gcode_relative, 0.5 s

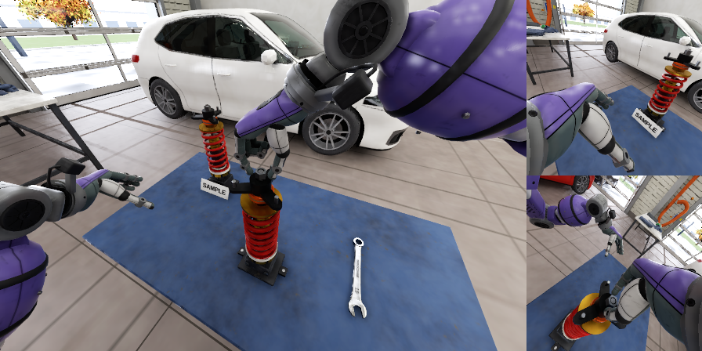R 428 64 1070, 0 -1 -100, 10 99 -1, 14, tips 15 26 124, 15 68 125, 6 42 71, -10 40 65. L 437 372 951, 50 -40 -77, -62 -78 1, 96, tips 15 12 123, 21 -105 124, 4 -106 126, -12 -107 122. Base. Camera 185 15 1269, 75 14 -65, 18 -98 0

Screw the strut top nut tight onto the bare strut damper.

T1 G91 G1 X0.0 Y-0.1 Z0.4 A0.0 B0.1 C40.6 S8.8
T1 M100 (thumb) -0.5 1.9 0.1
T1 M100 (index) 0.4 -8.8 0.1
T1 M100 (middle) 0.0 2.2 3.0
